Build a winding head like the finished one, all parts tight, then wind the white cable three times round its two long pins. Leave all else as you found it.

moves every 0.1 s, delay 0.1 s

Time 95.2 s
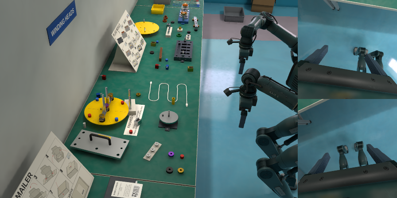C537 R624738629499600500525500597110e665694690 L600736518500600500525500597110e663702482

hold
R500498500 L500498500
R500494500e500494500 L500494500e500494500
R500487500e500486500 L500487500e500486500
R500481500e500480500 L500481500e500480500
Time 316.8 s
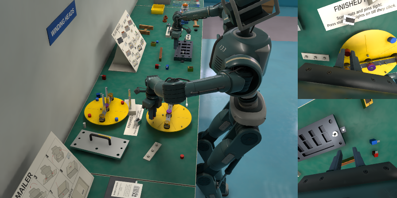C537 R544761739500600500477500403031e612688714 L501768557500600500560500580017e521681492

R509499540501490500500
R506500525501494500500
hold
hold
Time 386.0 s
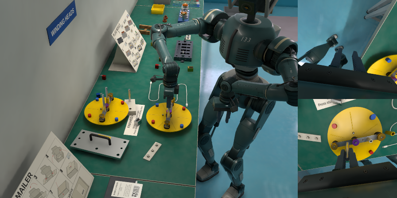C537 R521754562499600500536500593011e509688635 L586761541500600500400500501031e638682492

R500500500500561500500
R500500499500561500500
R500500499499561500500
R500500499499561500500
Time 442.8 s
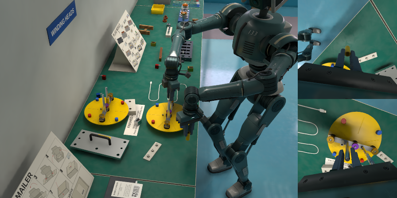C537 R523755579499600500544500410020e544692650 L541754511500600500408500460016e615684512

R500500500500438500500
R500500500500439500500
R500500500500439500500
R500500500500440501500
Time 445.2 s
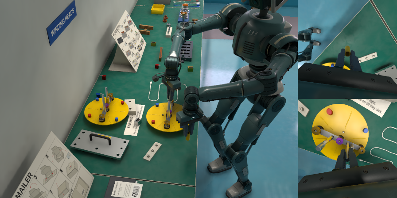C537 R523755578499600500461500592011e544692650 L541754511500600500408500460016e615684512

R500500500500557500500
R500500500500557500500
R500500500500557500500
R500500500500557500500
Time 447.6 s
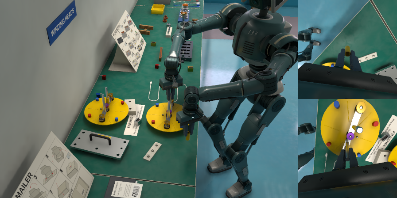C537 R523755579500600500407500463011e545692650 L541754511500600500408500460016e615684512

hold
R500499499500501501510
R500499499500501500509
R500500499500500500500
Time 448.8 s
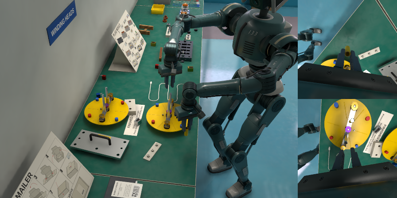C537 R521737584499600500406499467020e542683655 L539751519500600500406500466016e613683513

R479499554500507499500 L487483550500511500500
R479500553500507499500 L487484549500511500500
R478501554500507500500 L487483550501512500500
R478500554500507500500 L487483550501512500500
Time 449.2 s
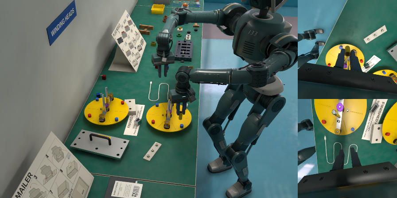C537 R511736609499600500403499477020e537682680 L533743543500600500401500484016e604679521

R478501554500507500500 L487484550500512500500
R479503552501507499500 L487484549500511500500
R480512549501507499500 L487484549500511500500
R482523545500506500500 L487484547500511500500
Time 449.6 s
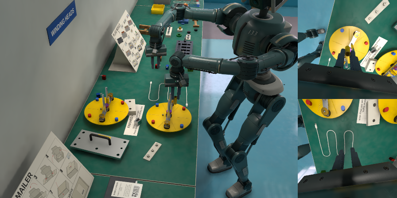C537 R504737629500600500401500486020e537683694 L528737561500600500400500499016e598677528

R488538531500504500500 L490487540500509500500
R494548516500502500500 L493490530500507500500
R498550505 L496495516
R499543501e500515497 L498498505
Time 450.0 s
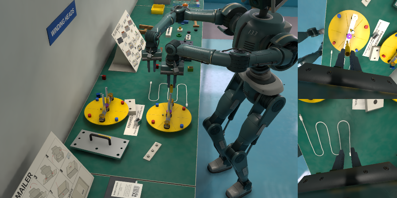C537 R499754640500600500400500491020e539689703 L525732576500600500401500511016e591675539

R500524499
hold
R500500500
hold
L500501501
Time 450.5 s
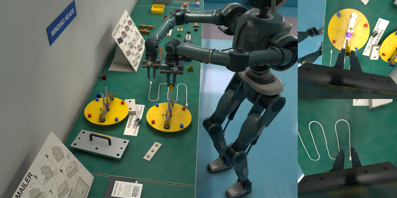C537 R499763641500600500400500491020e539693702 L524732577500600500401500511016e590675540

L500505506
L500509511
L500510508
L501508502
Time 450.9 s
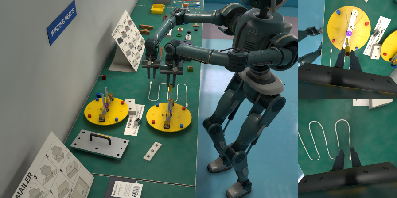C537 R499763641500600500400500491020e539693702 L524734580500600500401500511016e589676541

L501506498501500500500
L500506498
L500506499
L500505500
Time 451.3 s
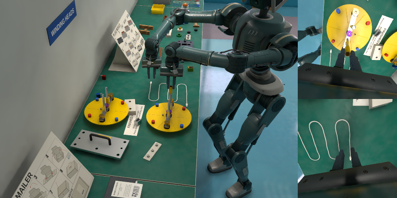C537 R499762640500600500400500491020e539693702 L524737579500600501401500511016e589677541

hold
hold
hold
L500515500500496500500
L500530500500492500500
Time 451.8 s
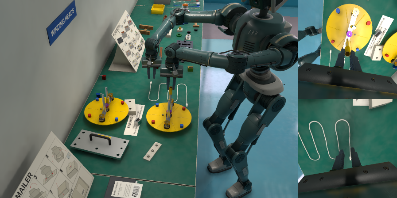C537 R499762641500600500400500491020e539693702 L524738579500600501401500511016e589679540

L500539500500489500500
L500538501500488500500
L500533501500491500500
L501527501
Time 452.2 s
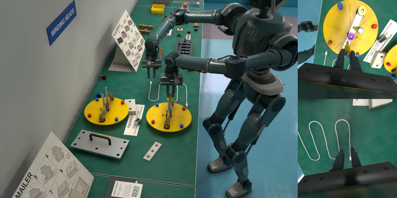C537 R499763640500600500400500491020e539693702 L524754579500600500400500495016e588686541

L501521501500503500500
L500515501500510500500
L500512501500513500500
L501511501500513500500
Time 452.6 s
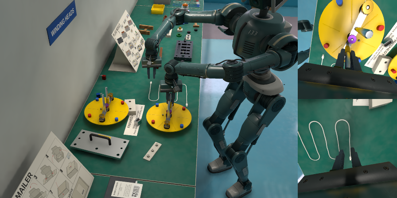C537 R499763640500600500400500491020e539693702 L524761579500600500400500499016e588690542

L501508501500508500500
hold
hold
R500501514500503500506 L500500501501501500514
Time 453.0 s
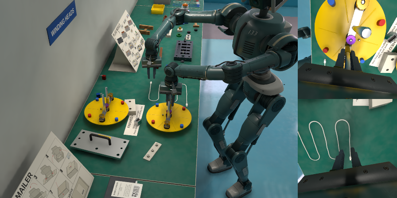C537 R499763640500600500400500491020e539693702 L524764579500600500401500511016e588691542

R499502529500506500500
R499504541500508500500 L500500500500500500500
R500507544500508500500
R500516541500508500500
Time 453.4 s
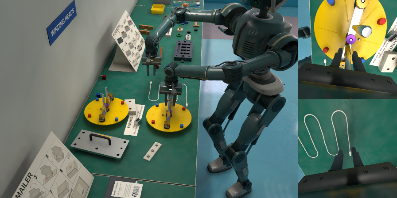C537 R499764653500600500400500500026e543693714 L524765580500600501401500512030e588692542

R500524533500507500500
R500528520
R500525507 L500497499
R500516500 L500482499
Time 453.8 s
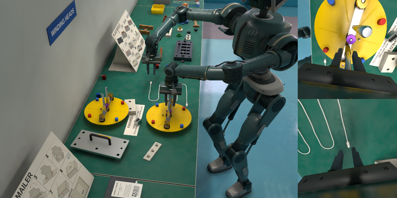C537 R499773665500600500400500508026e546697719 L524765580500600500401500512030e588691542

Re499501498 L500465500500499500500e501478497
R500500499500500500500 L500452501
L501449501500496500496
L503452504500485500500
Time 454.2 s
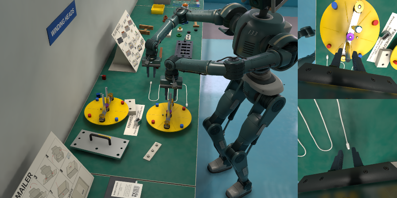C537 R499776664500600500400500508026e546697718 L525752579500600500401500511030e588684541

L507461508500471500500
L512475513500460500500
L514488515501454500500
L514496516501451500500
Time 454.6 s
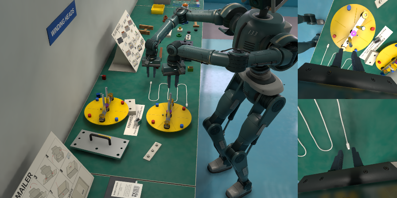C537 R499776664500600500400500508026e546697718 L528736583500600500405500467026e590674540

L514499516500449500500e501490502
L514500516500450500500e501488503
L514500516500450500500e502487503
L514500516501450500500
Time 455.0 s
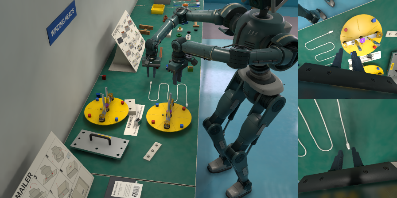C537 R499776664500600500400500508026e546697718 L534735590499600500450500413026e591669541

L514500516500450500500
L515500516500450500500
L515500516500450500500
L515500516501450500500
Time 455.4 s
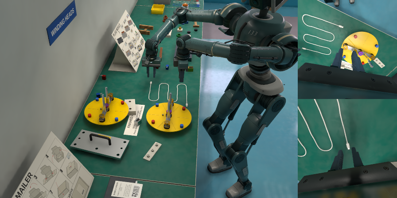C537 R499776664500600500400500508026e546697718 L540735596500600500519500402026e591665543

L514500516501450500500
L514503516500450500500e500487510
L514508516500451500500e499487512
L514520515500452500500e497494512
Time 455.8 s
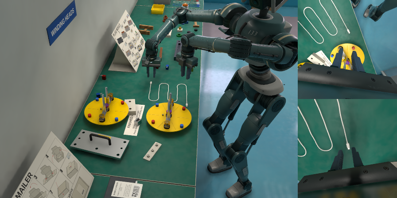C537 R499776664500600500400500508026e546697718 L546736603500600500579500439026e591660546

L512532513501456500500e494502513
L509544509501469500500
L505551505500483500500
L502555502500492499500
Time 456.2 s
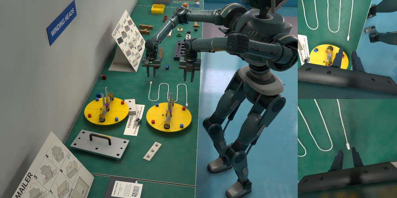C537 R499776664500600500400500508026e546698718 L551751608500600500599500487026e588664551

L500553501
L500546500
L500535500500500501500
L500520500
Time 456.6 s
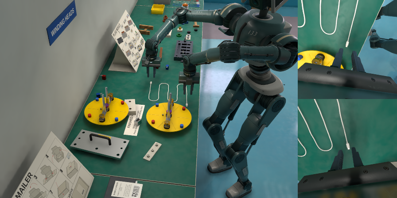C537 R499776664500600500400500508026e546698718 L551769608501600500600499492026e584674554

hold
hold
hold
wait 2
L499500499
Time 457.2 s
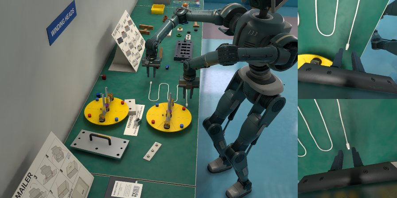C537 R499776664500600500400500508026e546698718 L551774608500600500600500492026e583677555

hold
hold
hold
R498514500 L501514500500499499500
R497527500 L501528500500498499500
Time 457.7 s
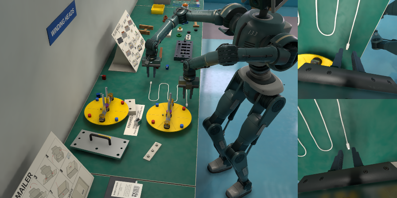C537 R499776664500600500400500508026e545698718 L551775608500600500600500492026e583678555

R498532501 L500533500
R499526501 L500527500501499500500
R500516501 L501516500
L500506500
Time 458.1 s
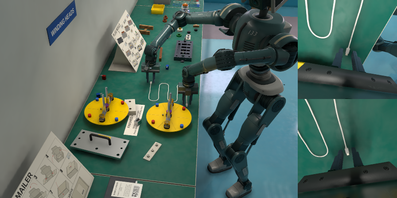C537 R499787665500600500400500508026e545703715 L551786608501600500600499494026e582685557

hold
hold
R500501499500499500474 L500499500500500500474
hold
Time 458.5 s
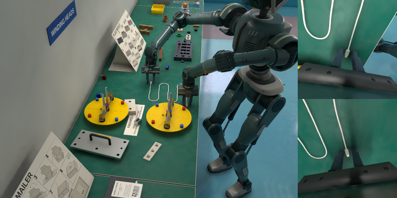C537 R499788665500600500400500507024e545703715 L551788608501600501600499494026e582686557

R501501500500500500500
R501501500
hold
hold
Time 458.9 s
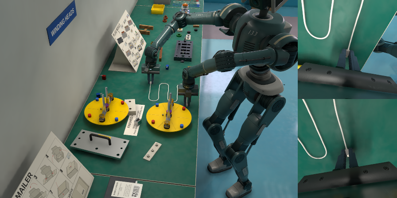C537 R499788665499600500400499507010e545703715 L551787608501600501600499494010e582686557

R500500500
R500495500 L499495500
R500487500 L499487500
R500474500 L500473500
R500462500 L500460500
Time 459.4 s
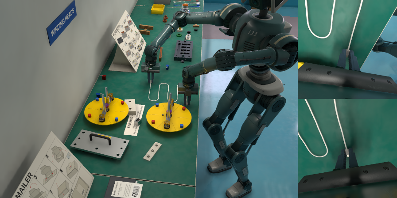C537 R499783665499600500400499507010e545701716 L551782608501600501600499494010e583682556

R500453501e501478509 L500450500
R500448501 L500446499
R501446503500499500500 L502444496499499500500
R501446507500498500500 L505444491
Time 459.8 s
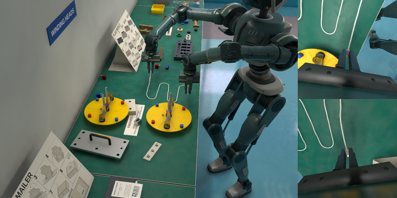C537 R499765665499600500400499507010e546694720 L551763607501600501600499495010e585672553

R502447512500497499500 L508446485499499500500
R502449516500496499500 L510450479499498499500
R502450520500495500500 L513453472499498499500
R502453525501495500500 L516457468498498499500
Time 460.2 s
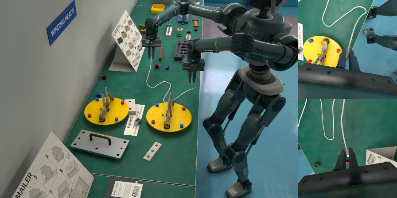C537 R499740671499600500400499501010e550685727 L555738599501600499600499497010e596655542

R503455529500494500500 L518460464498497500500
R503457533500493500500 L520462461498497499500
R503460536500492500500 L521464460498497499500
R504464539501492500500 L521467460498497499500
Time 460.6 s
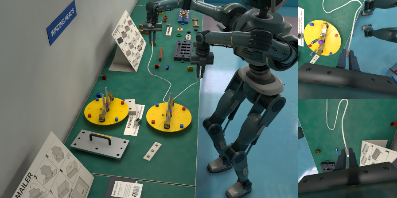C537 R501722685499600500400499492010e556681734 L563722583501600497600499501010e610647530

R504468544501492500500 L522470457497496499500e542489475
R504474546500492500500e518495517 L522474455497497500500e542493476
R504480550500492500500 L524479452497497500500e544500475
R505486552500492500500 L525484450498496499500e544506475
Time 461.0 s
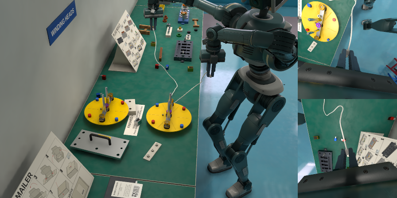C537 R502711701499600500402499481010e561679739 L571711567501600494600500505010e624645522

R505493553501492500500 L525490450498496499500
R505496554501492500500 L525494449497497499500
R505499553500493500500 L526498449497497500500
R504500553500493500500 L526500448497497500500
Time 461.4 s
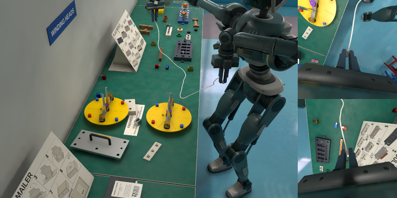C537 R505708726500600500405500469010e571682748 L583707543501600491599499510010e647652509

R504500546500494500500 L526501448497497499500
R503500536501495500500 L525501448497497499500e538525489
R502500520501497500500 L526501448497496499500e537526492
R501500507 L525500449497496500500
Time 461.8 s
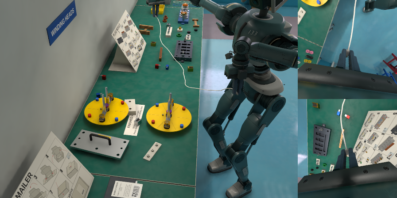C537 R507709741500600500407500463010e574683750 L593707524502599488599500514010e660660505

L522500454
L517501463498498499500
L510501479
L504500492
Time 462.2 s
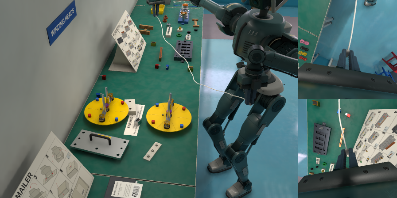C537 R507708742500600500407500463010e575683750 L602708507503599486598500518010e671671503

hold
hold
hold
hold
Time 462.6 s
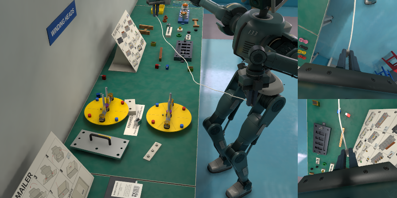C537 R507709742500600500407500463010e575683750 L602707506503599485598500518010e672672503

hold
R500496500e500496500 L499497500e500498500
R500489500e500488500 L500489500e500490500
R500481500e500482500 L500481500e500483500
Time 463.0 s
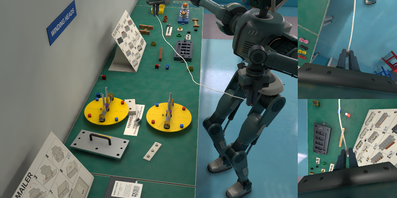C537 R507707742500600500407500463010e575681750 L602706506503599485598499518010e672671503

R500476500e499479499 L500476500e500479500
R500478500e499481499 L500478500e500480500
R500482500e500482500 L500481500e500482500
R500489500e502484502 L500489500e501485500
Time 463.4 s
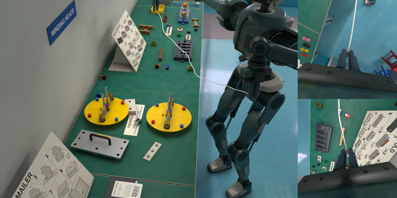C537 R507697742500600500407500463010e574673750 L602696507503599485598500518010e672662503

hold
hold
hold
hold
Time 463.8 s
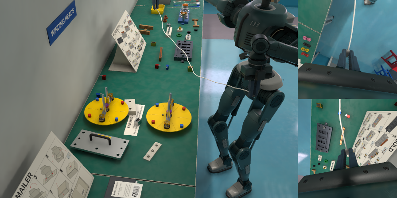C537 R507697742500600500407500463010e575670750 L602696507503599485598500518010e672660503

hold
hold
hold
B500500499
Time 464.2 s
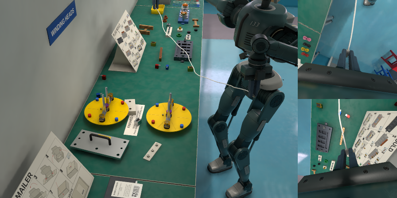C537 R507696742500600500407500463010e575671750 L602695507503599485598500518010e672660503

B500503492
B500508478
B500514463
B499518450
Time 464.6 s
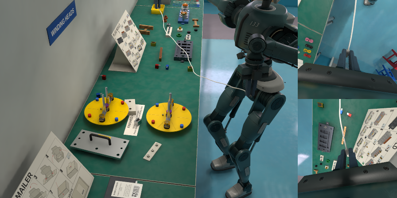C537 R514697747500600500405500468010e583670751 L596695507502599485599500512010e665660499

B499522439
B499524430
B500526425
B500527423
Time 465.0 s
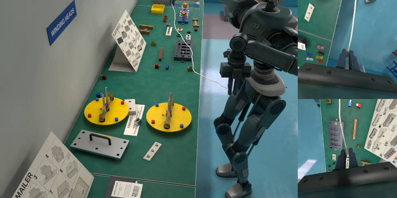C537 R538696760500600500401500484010e602671753 L579695509500599485600499496010e649660491

B499527425
B499525430
B499522438
B500518449
